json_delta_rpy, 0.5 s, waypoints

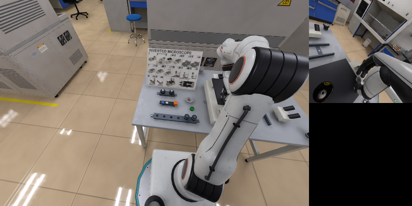R 475 -243 888, -4 -2 -100, -90 -44 5, 33, tips 21 39 176, 34 94 178, 9 94 178, -14 58 91, -31 56 84. Base. Camera 15 162 1435, 59 5 -80, 9 -100 0

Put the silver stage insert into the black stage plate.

{"arm": {"position": {"x": 15.2, "y": 22.2, "z": 39.0}, "rotation": {"roll": 0.0, "pitch": -0.1, "yaw": 1.0}, "grip": 0.31, "thumb": {"thumb_x": 0.0, "thumb_y": -6.0, "thumb_z": 0.0}, "index": {"index_x": 0.0, "index_y": 6.5, "index_z": 0.0}, "middle": {"middle_x": 0.0, "middle_y": 6.5, "middle_z": 0.0}, "ring": {"ring_x": 0.0, "ring_y": -0.5, "ring_z": 2.4}, "little": {"little_x": 0.7, "little_y": 0.1, "little_z": -0.1}}}
